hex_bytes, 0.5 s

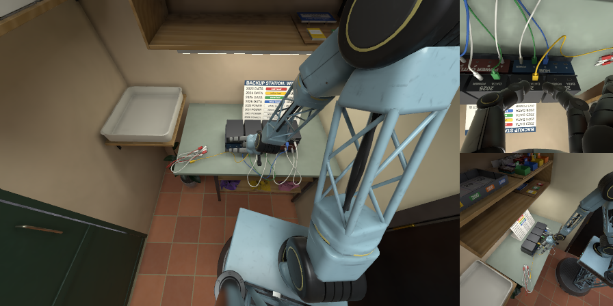R 126 727 533, -7 82 56, -100 -7 -3, 22, tips 0 -24 176, 30 125 156, 0 22 178, -30 123 159. Base. Camera 899, 0 83 55, 100 0 0

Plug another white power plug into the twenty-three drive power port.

7B681176A809984818D81800800800800800800800800800800800800800800800
